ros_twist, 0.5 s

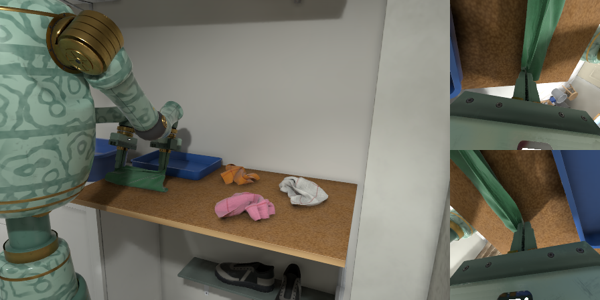R 471 -83 63, -30 1 -96, 91 -30 -28, 2. L 449 110 52, -37 -1 -93, -93 0 37, 3. Base. Camera -486 -799 440, 87 42 -25, 43 -90 1

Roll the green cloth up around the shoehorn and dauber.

right_twist: {linear: {x: 0.021, y: 0.001, z: -0.048}, angular: {x: 0.08, y: 0.09, z: 0.21}}
right_gripper: {position: 0.004}
left_twist: {linear: {x: 0.017, y: -0.001, z: -0.037}, angular: {x: 0.00, y: 0.10, z: 0.00}}
left_gripper: {position: 0.003}
cmd_vel: {linear: {x: 0.000, y: 0.000}, angular: {z: 0.000}}
